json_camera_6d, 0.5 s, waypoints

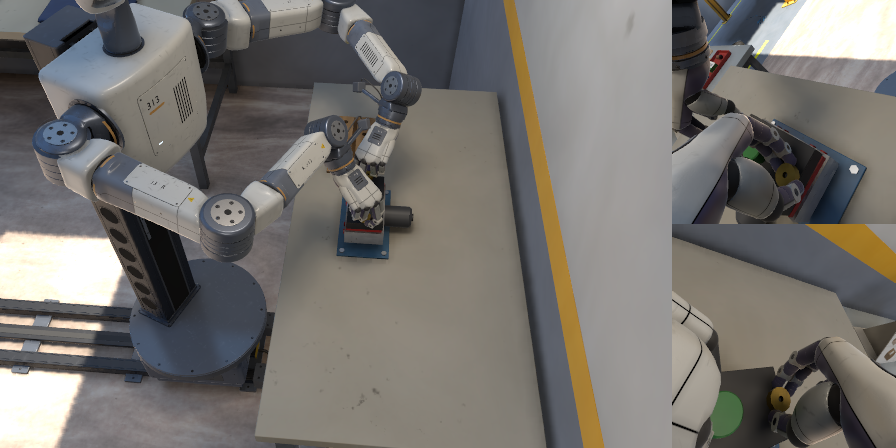R 66 -19 1360, 1 63 78, 72 53 -44, 19, tips 12 29 124, 24 63 125, 6 63 124, -10 42 57, -22 42 51. L 76 -122 1445, 0 63 78, 56 -64 52, 16, tips 19 -31 124, 23 -62 125, 6 -63 124, -10 -43 56, -22 -42 51. Base. Camera 1144, 0 -63 -77
{"right": {"position": [0.066, -0.019, 1.360], "rotation": [0.690, -0.565, 0.452, 0.724, 0.533, -0.439], "gripper": 0.019, "thumb": [0.012, 0.029, 0.124], "index": [0.024, 0.063, 0.125], "middle": [0.006, 0.063, 0.124], "ring": [-0.010, 0.042, 0.057], "little": [-0.022, 0.042, 0.051]}, "left": {"position": [0.076, -0.122, 1.445], "rotation": [-0.827, -0.435, 0.355, 0.562, -0.642, 0.522], "gripper": 0.016, "thumb": [0.019, -0.031, 0.124], "index": [0.023, -0.062, 0.125], "middle": [0.006, -0.063, 0.124], "ring": [-0.010, -0.043, 0.056], "little": [-0.022, -0.042, 0.051]}, "base": [0.000, 0.000, 0.000]}

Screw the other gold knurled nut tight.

{"right": {"position": [0.069, -0.020, 1.361], "rotation": [0.749, -0.513, 0.419, 0.663, 0.575, -0.480], "gripper": 0.003, "thumb": [0.018, 0.046, 0.119], "index": [0.023, 0.056, 0.123], "middle": [0.006, 0.055, 0.121], "ring": [-0.011, 0.043, 0.057], "little": [-0.022, 0.042, 0.051]}, "left": {"position": [0.078, -0.121, 1.445], "rotation": [-0.778, -0.485, 0.399, 0.628, -0.600, 0.496], "gripper": 0.001, "thumb": [0.017, -0.045, 0.120], "index": [0.023, -0.055, 0.123], "middle": [0.006, -0.058, 0.123], "ring": [-0.011, -0.042, 0.056], "little": [-0.022, -0.042, 0.052]}, "base": [0.000, 0.000, 0.000]}
